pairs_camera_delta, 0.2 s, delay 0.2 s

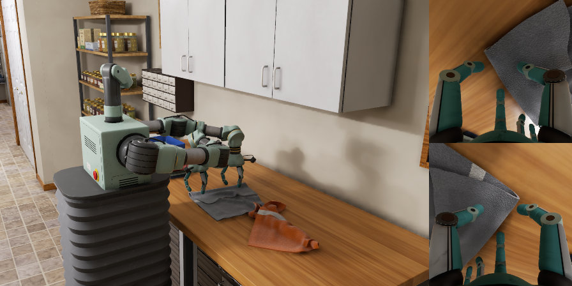R -74 215 1902, 2 97 23, -46 -19 86, 67, tips 0 -42 147, 36 21 147, -36 21 147. L 101 193 1984, 2 97 22, 41 20 -89, 66, tips 0 41 146, 35 -20 147, -36 -21 146. Base. Camera 765, 1 -96 -28

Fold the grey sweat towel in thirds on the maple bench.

R: position x=-1 y=+15 z=+2 rotation rx=+0.4 ry=-0.5 rz=-0.4 grip=-1 thumb thumb_x=+0 thumb_y=+0 thumb_z=+0 index index_x=+0 index_y=+0 index_z=+0 middle middle_x=+0 middle_y=+0 middle_z=+0 | L: position x=+1 y=+13 z=+3 rotation rx=+0.2 ry=+0.6 rz=+0.6 grip=+1 thumb thumb_x=+0 thumb_y=+0 thumb_z=+0 index index_x=+0 index_y=-1 index_z=+0 middle middle_x=+0 middle_y=+0 middle_z=+0 | base forward=+0 left=+0 turn_left=+0.0
